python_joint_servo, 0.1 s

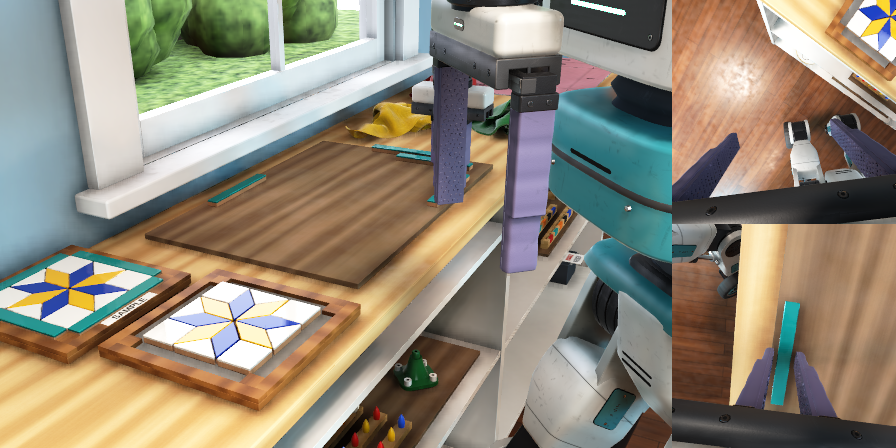R joints 83 137 -114 135 -108 67 -47, 108 -482 33, 0 0 -100, 74 -67 0, 29. L joints 102 49 -80 125 108 -101 78, 340 180 252, 0 0 -100, 0 -100 0, 128. Torso joints 336. Base. Camera 571 701 485, -20 -90 -39, -97 22 -2
right.servo_j([1.450, 2.393, -1.993, 2.360, -1.884, 1.161, -0.818])
right.gripper.move(0.029)
left.servo_j([1.780, 0.862, -1.399, 2.187, 1.878, -1.757, 1.365])
left.gripper.move(0.128)
torso.move(0.336)
base.move(0.000, 0.000, 0.000)

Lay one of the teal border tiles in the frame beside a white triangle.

right.servo_j([1.414, 2.379, -1.987, 2.357, -1.881, 1.127, -0.807])
left.servo_j([1.783, 0.861, -1.397, 2.185, 1.882, -1.760, 1.366])
torso.move(0.335)
